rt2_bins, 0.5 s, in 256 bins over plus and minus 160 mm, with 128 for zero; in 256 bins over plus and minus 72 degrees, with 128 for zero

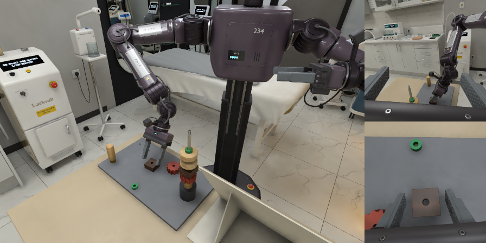R 429 -304 857, 52 -17 -84, -31 -95 0, 60. L 449 83 1259, -4 -100 -7, -98 6 -21, 110. Base. Camera 1015 -24 1448, -81 -21 -54, -26 97 1

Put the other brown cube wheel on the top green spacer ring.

0 129 128 111 128 128 129 208 128 128 128 128 128 128 0 128 128 128
